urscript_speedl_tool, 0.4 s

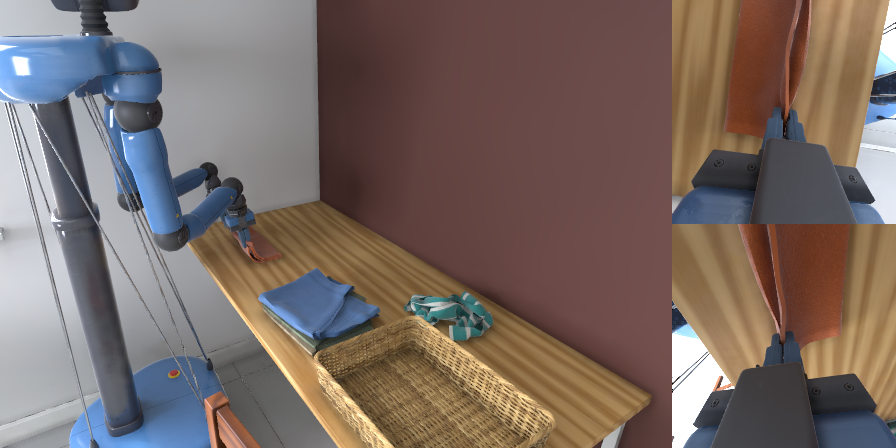R -332 733 1532, 13 99 8, 85 -15 50, 7. L -436 730 1710, 34 89 -31, -85 15 -50, 9. Base. Camera 805, 0 39 92, 100 0 0

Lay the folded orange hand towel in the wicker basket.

speedl(in_tool([0.000, 0.013, -0.089, 0.00, 0.00, 0.00]), a=5) # right
rq_move(244) # right
speedl(in_tool([0.039, -0.015, -0.081, 0.00, 0.00, 0.00]), a=5) # left
rq_move(242) # left
set_base([0.000, 0.000, 0.000])
